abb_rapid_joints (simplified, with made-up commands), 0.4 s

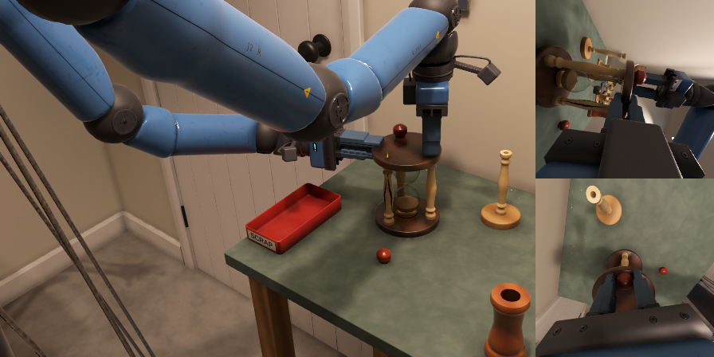R joints -13 41 57 0 -98 -117, 653 -84 169, 0 0 -100, -76 -65 0, 31. L joints -2 18 50 101 -64 -24, 609 4 146, 45 -89 0, 0 0 100, 13. Torso joints 787. Base. Camera -96 -718 718, 46 72 -52, 79 -60 -12
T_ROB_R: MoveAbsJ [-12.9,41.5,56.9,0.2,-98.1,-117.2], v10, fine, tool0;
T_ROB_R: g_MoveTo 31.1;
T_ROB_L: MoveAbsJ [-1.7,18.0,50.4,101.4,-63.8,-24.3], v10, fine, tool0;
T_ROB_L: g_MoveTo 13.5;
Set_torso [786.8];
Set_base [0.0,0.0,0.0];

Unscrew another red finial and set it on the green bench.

T_ROB_R: MoveAbsJ [-12.9,41.6,56.5,0.1,-98.1,-66.5], v10, fine, tool0;
T_ROB_L: MoveAbsJ [-1.6,18.0,50.4,101.4,-63.7,-24.3], v10, fine, tool0;
T_ROB_L: g_MoveTo 0.5;
Set_base [0.1,0.1,0.0];
